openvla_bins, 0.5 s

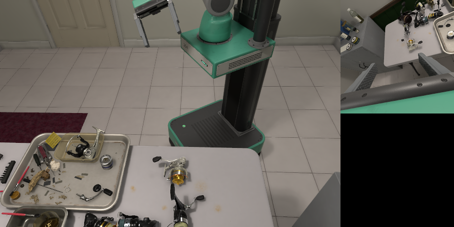R -27 -254 819, 31 95 -7, -92 32 24, 104. Camera 778, -6 -70 -71

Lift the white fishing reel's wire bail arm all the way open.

133 165 120 117 62 132 204
